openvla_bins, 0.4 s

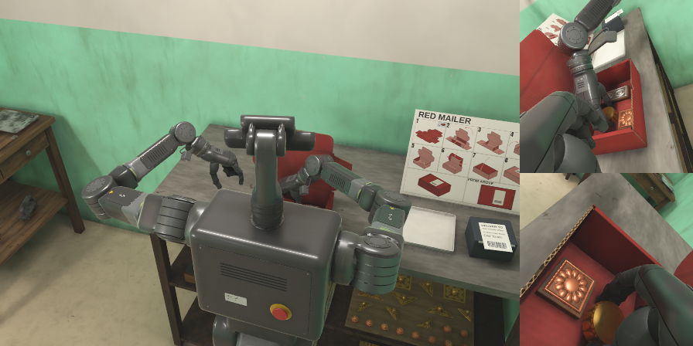R 94 114 1655, 5 77 64, -93 -20 31, 47, tips 15 16 124, 24 77 125, 6 78 125, -10 43 56, -22 41 51. L -97 33 1548, 20 83 52, -98 17 11, 36, tips 15 -11 125, 15 -82 125, 6 -43 74, -10 -40 66, -21 -39 59. Base. Camera 1944, -3 -80 -60

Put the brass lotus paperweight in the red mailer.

129 85 85 128 128 129 169 128 120 128 128 135 128 128 134 128 128 127 131 127 127 130 128 128 128 128 128 128 95 128 128 128 128 128 128 128 128 128 128 128 128 128 128 128 128 128 128
